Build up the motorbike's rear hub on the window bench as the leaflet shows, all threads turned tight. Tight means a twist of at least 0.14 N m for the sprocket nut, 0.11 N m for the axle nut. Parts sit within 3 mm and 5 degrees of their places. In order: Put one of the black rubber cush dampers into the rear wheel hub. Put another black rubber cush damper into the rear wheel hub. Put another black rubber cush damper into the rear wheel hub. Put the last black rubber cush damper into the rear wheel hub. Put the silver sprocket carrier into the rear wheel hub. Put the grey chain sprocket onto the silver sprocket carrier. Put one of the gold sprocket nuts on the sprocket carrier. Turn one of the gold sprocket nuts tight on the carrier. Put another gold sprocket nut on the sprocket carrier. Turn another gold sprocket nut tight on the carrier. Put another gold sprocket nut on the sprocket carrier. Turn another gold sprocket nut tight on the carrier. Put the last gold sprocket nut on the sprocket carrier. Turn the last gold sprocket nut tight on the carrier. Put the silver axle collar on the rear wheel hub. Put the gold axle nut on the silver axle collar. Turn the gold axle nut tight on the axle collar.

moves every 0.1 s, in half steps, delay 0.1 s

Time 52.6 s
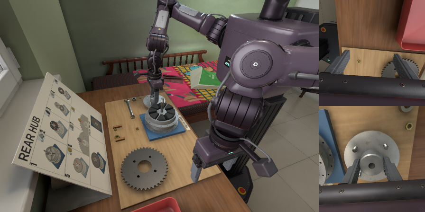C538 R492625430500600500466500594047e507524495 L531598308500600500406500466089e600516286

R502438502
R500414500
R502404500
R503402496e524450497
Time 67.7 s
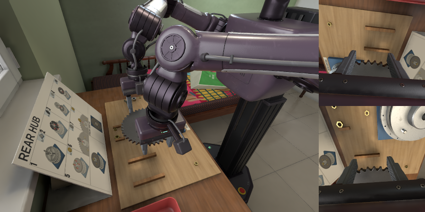C538 R483594371506598483594500533060e501515457 L497593331494599516407501464064e572514296

R542490577e500506595 L522490628
R540490578e507508594 L522490628
R540490578 L522490628
R539490574 L521490624
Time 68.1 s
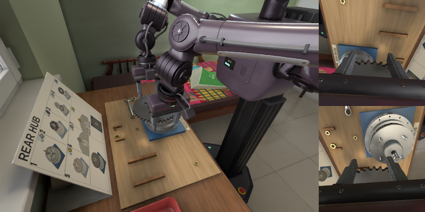C538 R489594393506598483595500533060e503516480 L503593353495599516407501465064e567514300

R535498558 L515498609
R529510539 L511510591
R522524513 L504524564
R515534492 L497534543
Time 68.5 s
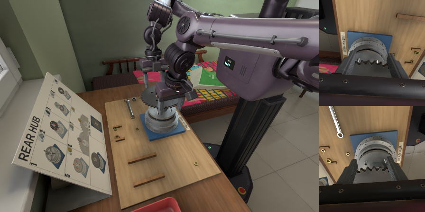C538 R494596410506598483595500532060e507521493 L508596370495599516406501465064e561515304

R511536478 L494534531e484518504
R511528476 L493526527
R513510476 L495510527
hold
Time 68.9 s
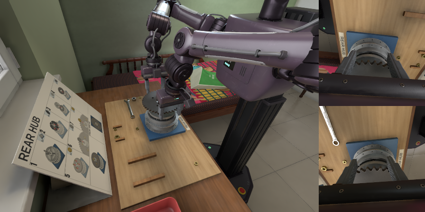C538 R494605411506598483595500532060e506524494 L508605371495599516406501465064e559518305

hold
R511492474
hold
hold
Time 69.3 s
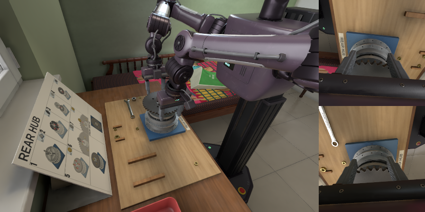C538 R494605411506598483595500532060e506524494 L508605371495599516406501465064e559518305

R513494474492498497500 L493492525509506505500
R517496474492500497500 L495494523
R515500474 L495498525509506507500
R513502474492498499500e497496488 L493500525
